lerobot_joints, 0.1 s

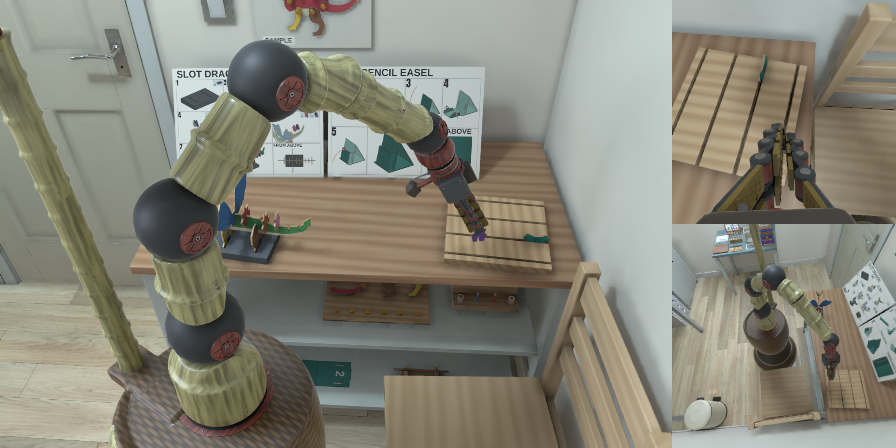R joints 12 0 40 89 -33 32 64, 627 -212 858, 30 -37 -88, -77 -63 0, 2. Torso joints 37. Base. Camera -315 -550 1691, 60 47 -65, 59 -81 -4
{"j1.pos": 12.2, "j2.pos": 0.1, "j3.pos": 40.2, "j4.pos": 89.0, "j5.pos": -33.4, "j6.pos": 32.3, "j7.pos": 64.1, "grip.pos": 2, "t1.pos": 37.0, "forward.pos": 0.0, "left.pos": 0.0, "turn_left.pos": 0.0}

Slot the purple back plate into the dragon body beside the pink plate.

{"j1.pos": 10.5, "j2.pos": -4.2, "j3.pos": 37.6, "j4.pos": 95.3, "j5.pos": -24.5, "j6.pos": 32.1, "j7.pos": 49.8, "grip.pos": 0, "t1.pos": 37.0, "forward.pos": 0.2, "left.pos": 0.1, "turn_left.pos": 0.0}
